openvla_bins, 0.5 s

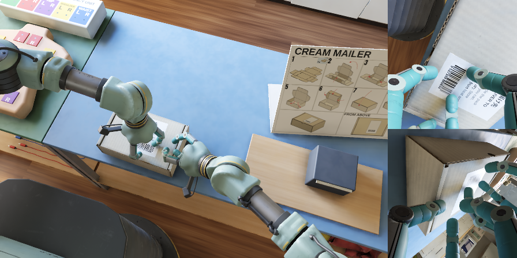R -59 57 871, -61 -22 76, -47 -68 -57, 22, tips 0 -18 146, 17 10 146, -17 10 146. L -149 45 887, -3 47 88, -64 -69 34, 45, tips 0 30 146, 27 -16 147, -26 -16 147. Base. Camera 921, 1 -40 -92

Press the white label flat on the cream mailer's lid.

128 128 128 128 128 128 57 128 127 128 128 128 128 128 128 128 122 144 121 113 123 130 83 128 129 129 128 128 128 127 129 128 128 128 128
